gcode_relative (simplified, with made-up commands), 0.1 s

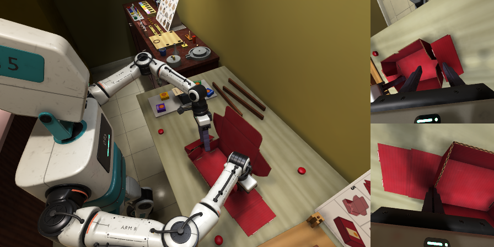R 609 -137 17, 16 7 -98, -38 92 1, 2. L 511 80 88, 0 -31 -95, -3 95 -31, 70. Base. Camera 382 -483 874, 6 67 -74, 97 -21 -11

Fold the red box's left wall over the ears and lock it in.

T1 G91 G1 X0.0 Y0.0 Z0.0 A0.0 B0.0 C0.0 S0.0
T2 G91 G1 X2.9 Y-5.0 Z-1.1 A3.7 B-0.2 C-1.8 S69.6
